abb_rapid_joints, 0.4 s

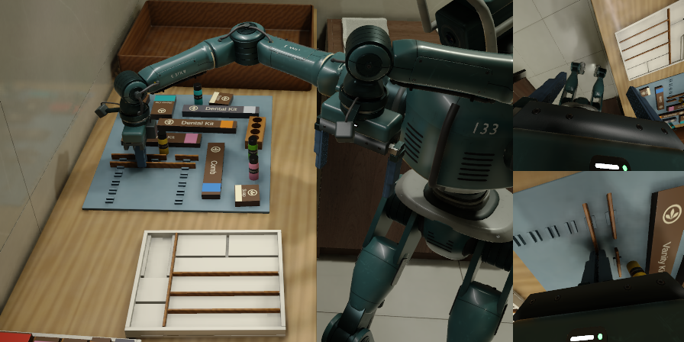R joints 73 94 -81 74 -87 83 34, 318 -663 29, 0 0 -100, -81 -58 0, 4. L joints 140 -1 -109 64 -38 98 -120, 414 -44 348, 0 0 -100, 0 -100 0, 110. Torso joints 372. Base. Camera 1110 297 956, -62 -48 -62, -61 80 0
T_ROB_R: MoveAbsJ [73.5,94.4,-81.0,73.9,-86.9,83.4,34.0], vmax, fine, tool0;
T_ROB_R: g_MoveTo 3.7;
T_ROB_L: MoveAbsJ [139.8,-1.0,-109.2,63.8,-37.6,97.7,-120.2], vmax, fine, tool0;
T_ROB_L: g_MoveTo 110.0;
Set_torso [372.5];
Set_base [0.0,0.0,0.0];

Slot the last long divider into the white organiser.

T_ROB_R: MoveAbsJ [74.7,94.8,-78.4,74.6,-88.0,87.1,34.4], vmax, fine, tool0;
T_ROB_R: g_MoveTo 0.0;
T_ROB_L: MoveAbsJ [139.8,-1.0,-109.2,63.9,-37.6,97.7,-120.2], vmax, fine, tool0;
Set_base [0.2,0.1,0.0];
